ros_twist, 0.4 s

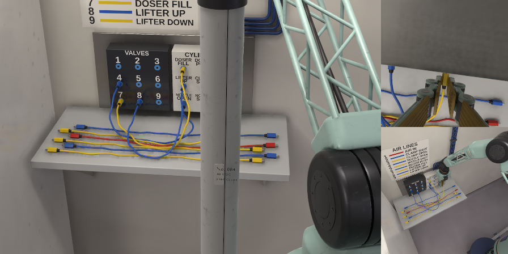R 893 255 76, 9 0 -100, -2 -100 0, 13. Camera -681 174 856, 87 10 -48, 11 -99 -1

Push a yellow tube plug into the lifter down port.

twist: {linear: {x: 0.008, y: 0.000, z: -0.001}, angular: {x: 0.01, y: -0.01, z: 0.01}}
gripper: {position: 0.007}
